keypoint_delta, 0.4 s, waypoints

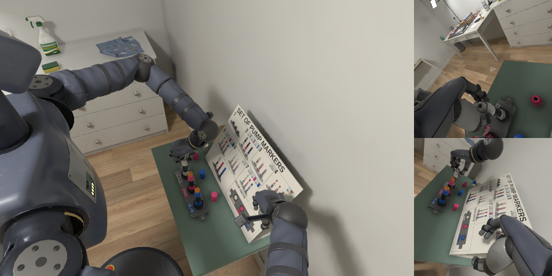R 142 727 356, 0 100 0, -8 0 100, 45, tips 15 16 124, 23 77 125, 6 77 125, -10 40 66, -22 40 60. L -111 806 638, 0 100 0, 98 0 -22, 20, tips 15 -28 124, 24 -62 126, 6 -63 125, -10 -43 56, -22 -41 51. Camera 929, -2 73 68, 100 3 0

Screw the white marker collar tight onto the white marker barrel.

R500500500t500500500i500500500m500500500r500500500l500500499 L499500500510501528489501472t500507500i499491500m500493500r500502502l500500502
